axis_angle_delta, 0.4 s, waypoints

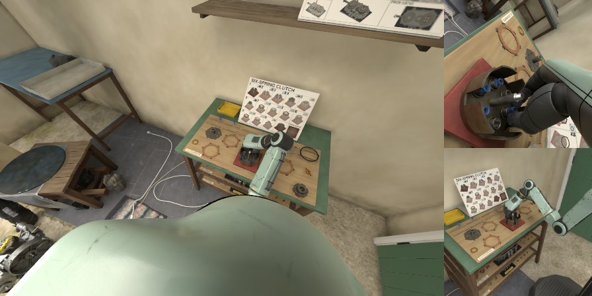R 575 77 68, 34 -2 -94, 7 100 0, 2, tips 20 41 149, 22 71 149, 8 53 78, -13 51 69. Base. Camera 58 21 767, 53 25 -81, 43 -90 0

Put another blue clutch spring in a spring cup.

position: 0.0 0.0 0.0; gripper: 0.6; thumb: 0.0 -0.3 0.0; index: -0.1 0.3 0.0; middle: 0.0 -0.1 0.6; ring: 0.0 -0.2 0.5
base: 0.0 0.0 0.0
